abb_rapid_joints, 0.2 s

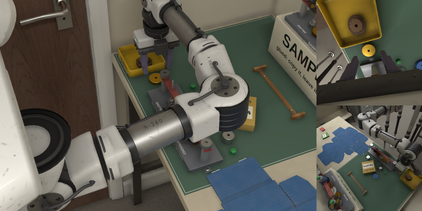R joints 4 95 -89 97 95 -91 7, 615 370 54, 1 -1 -100, 100 -7 1, 56. Torso joints 578. Base. Camera 246 -487 908, 27 62 -74, 92 -39 1
MoveAbsJ [3.9,95.4,-89.0,97.2,95.2,-90.9,7.3], vmax, fine, tool0;
g_MoveTo 56.3;
Set_torso [578.2];
Set_base [0.0,0.0,0.0];

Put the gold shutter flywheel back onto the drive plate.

MoveAbsJ [3.7,93.7,-90.4,97.3,93.3,-89.8,5.1], vmax, fine, tool0;
